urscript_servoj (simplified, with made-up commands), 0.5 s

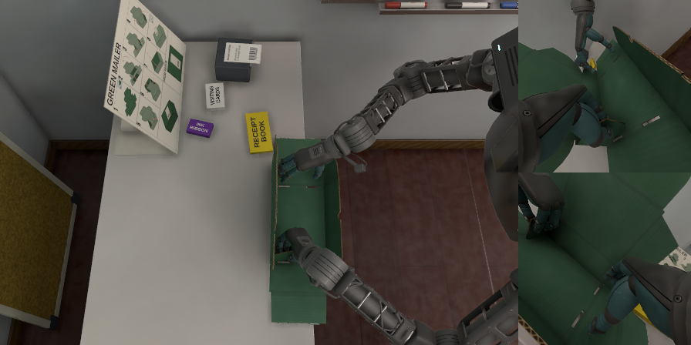R joints 27 31 -43 118 11 -74 42, 546 -96 822, 24 4 -97, 95 18 24, 86, tips 15 -4 125, 21 98 125, 4 97 125, -12 99 121. L joints 34 32 -33 100 60 -69 -52, 583 126 820, 37 3 -93, -16 99 -3, 0, tips 16 -32 122, 20 -43 123, 4 -43 123, -12 -43 120. Torso joints 246. Base. Camera 662 544 2147, 0 -44 -90, -100 0 0
right: servoj([0.4769, 0.5458, -0.7468, 2.0596, 0.1837, -1.2877, 0.7315])
right: rq_move(27)
right: set_thumb([0.015, -0.004, 0.125])
right: set_index([0.021, 0.098, 0.125])
right: set_middle([0.004, 0.097, 0.125])
right: set_ring([-0.012, 0.099, 0.121])
left: servoj([0.6003, 0.5566, -0.5814, 1.7446, 1.0527, -1.2028, -0.9042])
left: rq_move(255)
left: set_thumb([0.016, -0.032, 0.122])
left: set_index([0.020, -0.043, 0.123])
left: set_middle([0.004, -0.043, 0.123])
left: set_ring([-0.012, -0.043, 0.120])
set_torso([0.246])
set_base([0.000, 0.000, 0.0000])

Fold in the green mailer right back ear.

right: servoj([0.4088, 0.6500, -0.6927, 2.1092, 0.1933, -1.1678, 0.7239])
right: rq_move(26)
right: set_index([0.021, 0.097, 0.125])
right: set_ring([-0.012, 0.098, 0.121])
left: servoj([0.5918, 0.5540, -0.5856, 1.7266, 1.0540, -1.1948, -0.9141])
left: set_thumb([0.020, -0.069, 0.103])
left: set_index([0.017, -0.022, 0.110])
left: set_middle([0.005, -0.035, 0.118])
left: set_ring([-0.012, -0.041, 0.119])
